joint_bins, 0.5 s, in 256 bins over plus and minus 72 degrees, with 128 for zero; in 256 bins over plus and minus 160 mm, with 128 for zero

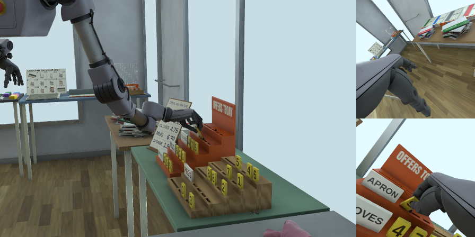R joints 7 14 51 -77 -52 116, 487 -541 173, 24 -56 -79, 34 -72 61, 0, tips 14 39 124, 21 54 125, 5 54 125, -12 43 56, -28 40 50. L joints 24 24 90 24 -77 0, 593 425 346, 0 0 -100, -100 0 0, 96, tips 15 12 123, 26 -105 124, 5 -106 125, -16 -106 122, -40 -102 103. Torso joints 715. Base. Camera -1168 -868 547, 95 24 -19, 24 -97 -2

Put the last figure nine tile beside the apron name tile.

131 132 141 176 131 78 0 128 128 128 128 128 128 128 128 128 128 128 128 128 128 128 128 128 128 128 128 128 255 128 128 128 128 128 128 128 128 128 128 128 128 128 128 128 128 128 128 128
